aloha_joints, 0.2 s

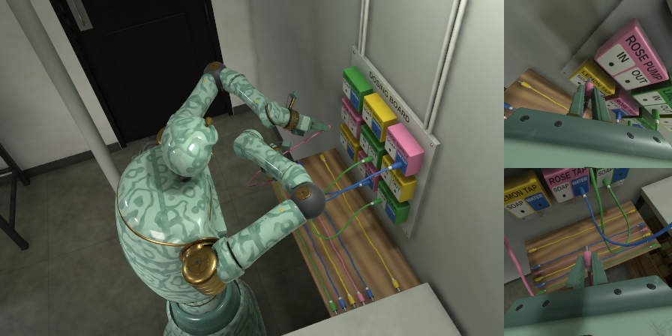R joints 115 -6 -91 108 124 -136 -11, 416 59 294, 60 -17 -78, -17 -98 8, 14. L joints 111 56 -98 127 63 -81 -45, 576 208 315, 84 -7 -54, 23 -86 46, 15. Torso joints 285. Camera 156 -826 1423, 9 65 -76, 96 -27 -11
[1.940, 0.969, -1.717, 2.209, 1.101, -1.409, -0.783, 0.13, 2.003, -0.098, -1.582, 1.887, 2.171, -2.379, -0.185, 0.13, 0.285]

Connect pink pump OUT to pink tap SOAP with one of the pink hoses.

[1.956, 0.976, -1.691, 2.188, 1.121, -1.306, -0.892, 0.07, 1.822, -0.090, -1.549, 1.780, 1.909, -2.429, -0.409, 0.07, 0.285]
